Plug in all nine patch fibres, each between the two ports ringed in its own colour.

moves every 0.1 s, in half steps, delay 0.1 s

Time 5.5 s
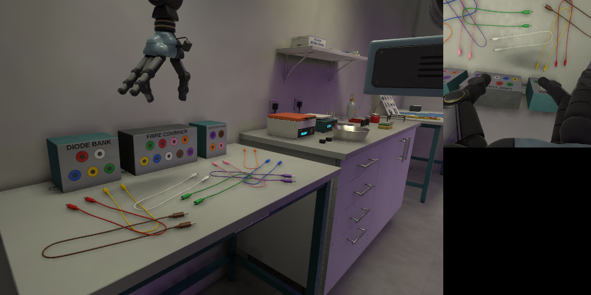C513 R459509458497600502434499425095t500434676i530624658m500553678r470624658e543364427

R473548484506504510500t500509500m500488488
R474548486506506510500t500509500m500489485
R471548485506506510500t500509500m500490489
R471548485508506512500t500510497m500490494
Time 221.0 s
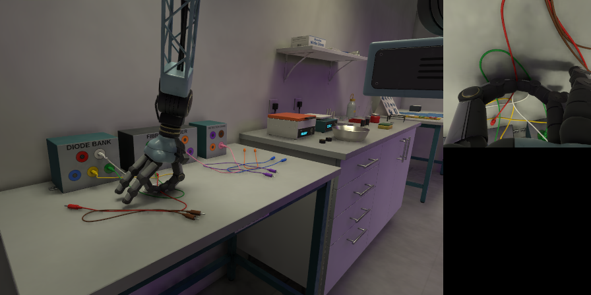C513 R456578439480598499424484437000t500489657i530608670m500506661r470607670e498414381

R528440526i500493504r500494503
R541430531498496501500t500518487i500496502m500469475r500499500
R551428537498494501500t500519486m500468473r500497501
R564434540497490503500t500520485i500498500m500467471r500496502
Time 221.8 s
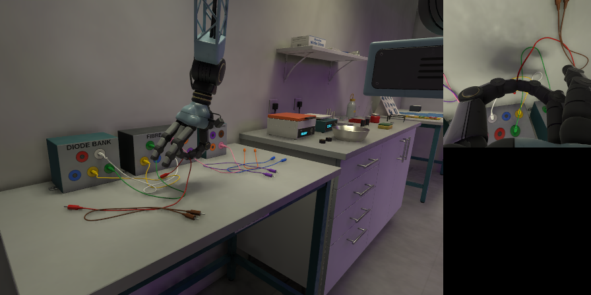C513 R479555452476597493433478429000t500490657i530597675m500506661r470596676e509392393

R581530501493480504500r500498500
R577546488493484504500r500499500
R572558476e483542529
R566562466
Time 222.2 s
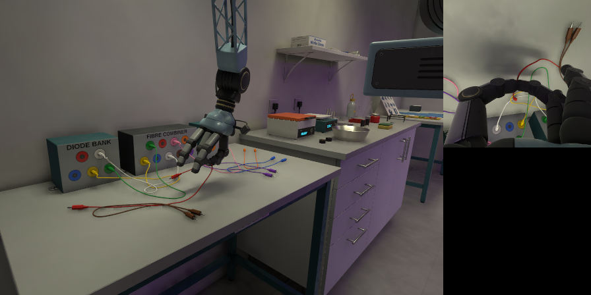C513 R495562451474595485444473422000t500490657i530595676m500506661r470594676e510393405

R558562460499498498500
R546550468
R536538477500500500500
R522524483
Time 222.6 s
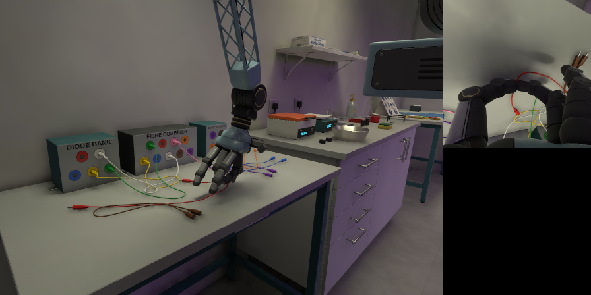C513 R506574444474595485444472422000t500490657i530595676m500506661r470594676e506403407

R514514488
R507508496
hold
R500500500
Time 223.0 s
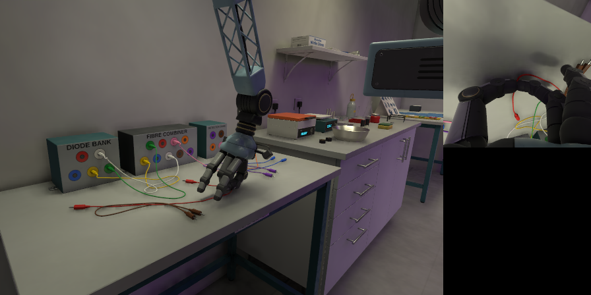C513 R509577442474595485444472422000t500490657i530595676m500506661r470594676e504407407

hold
hold
R500498500t500520486m500467472
R500496500t500514490i500507497m500475480r500507497
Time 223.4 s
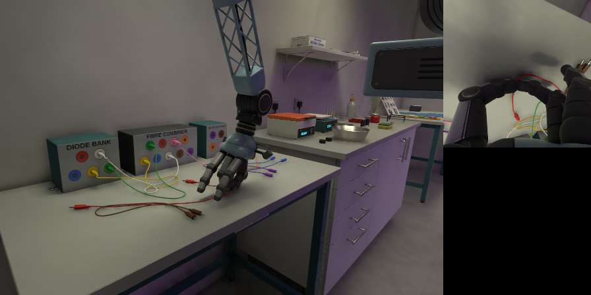C513 R509577442474595485444472422000t500490657i530595676m500506661r470595676e504407407

R500494500t500500498i500520489m500496493r500517491
R501494502t500488501i500520488m500513499r500526484
R501492502t500486501i500516490m500517499
R500488500t500486501i500515489m500518501r500515489
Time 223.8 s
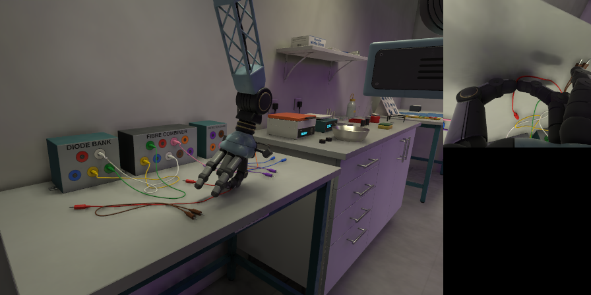C513 R509576442474595485444472422002t500485657i530612667m500510658r470614666e504406407

R500484500t500492500m500509501r500507494
R500482500t500498500m500502501e505484490
R500488500r500502498
hold
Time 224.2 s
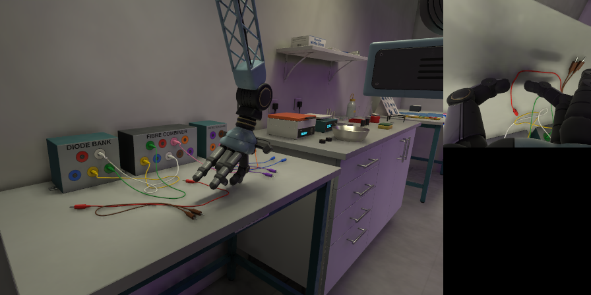C513 R509573442474595485444472422025t500475657i530624658m500523660r470623659e506403406

hold
Rr500503497
hold
R500494500
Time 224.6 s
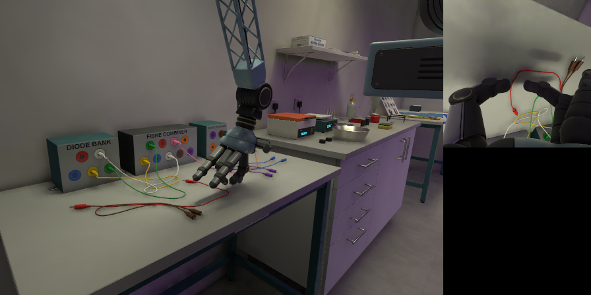C513 R509572442474595485444472422023t500476658i530624657m500522660r470623659e506402406

R497482503
R488468508
R469464516504496502500
R447470528511490504500
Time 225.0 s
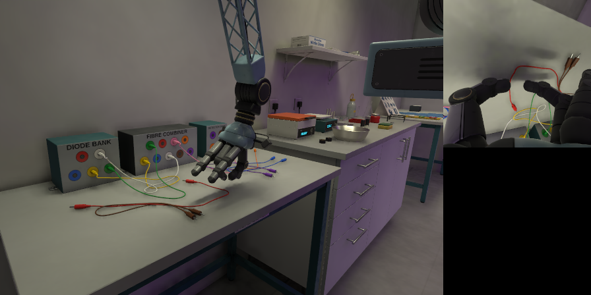C513 R507568443474595485445472421023t500476658i530624657m500522660r470622659e507399405

R430480538519484507500e497494466
R415490546525480513500e487512461
R413502547527476516500e478530460
R418512546529476517500
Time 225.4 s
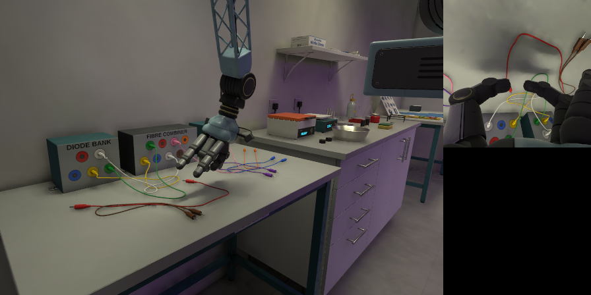C513 R492565451469595495456481412023t500476658i530624657m500522660r470622659e507397400

R432522538526476517500
R450530528522480516500
R472536517512488511500
R488536508505494506500
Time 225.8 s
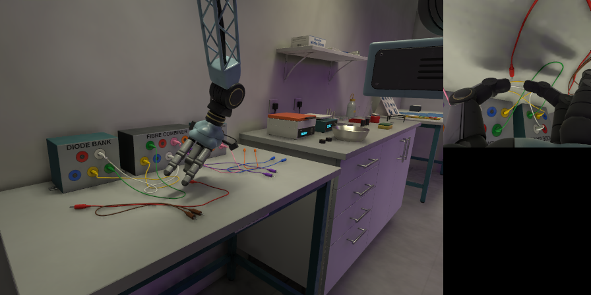C513 R478569459460591504473492404023t500476658i530624657m500522660r470622659e502407394

R497528505503498503500
R498518501
hold
hold
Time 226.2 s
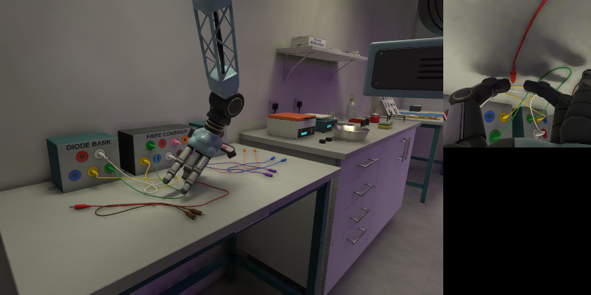C513 R477574459458591505474493404023t500476658i530624657m500522660r470622659e499414394

hold
hold
R507506505
R512514508501502502500
R511518506
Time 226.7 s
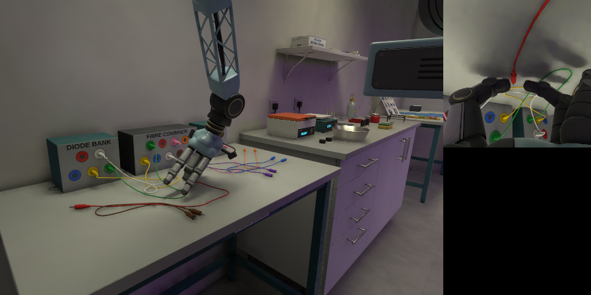C513 R478575460458591505474493404023t500476658i530624657m500522660r470622659e499415394

R504518502
R500514500e493518495
R500508500
R500504500
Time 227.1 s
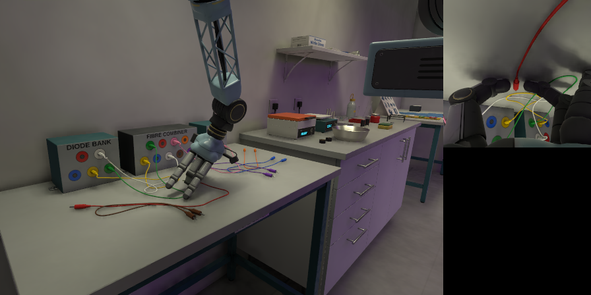C513 R479579460457590506473493404023t500476658i530624657m500522660r470622659e498419395

hold
hold
Rt500503501m500496500r500502498
Rt500504501m500495500
Rm500495500
